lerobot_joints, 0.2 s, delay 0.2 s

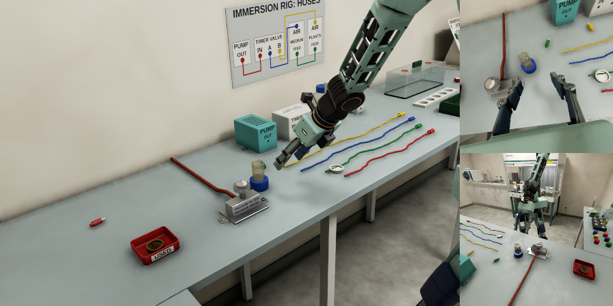R joints -20 31 -52 133 -38 -12 -112, 454 -281 127, 42 -46 -79, -75 -66 -1, 72. Torso joints 396. Base. Camera 528 673 607, 9 -90 -43, -99 -5 -10
{"j1.pos": -19.6, "j2.pos": 31.0, "j3.pos": -52.3, "j4.pos": 133.3, "j5.pos": -38.4, "j6.pos": -12.2, "j7.pos": -111.6, "grip.pos": 52, "t1.pos": 396.3, "forward.pos": 0.0, "left.pos": 0.0, "turn_left.pos": 0.0}

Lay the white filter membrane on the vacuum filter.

{"j1.pos": -10.4, "j2.pos": 28.5, "j3.pos": -57.3, "j4.pos": 139.5, "j5.pos": -45.6, "j6.pos": -19.8, "j7.pos": -115.1, "grip.pos": 52, "t1.pos": 396.0, "forward.pos": 0.2, "left.pos": -0.1, "turn_left.pos": 0.0}
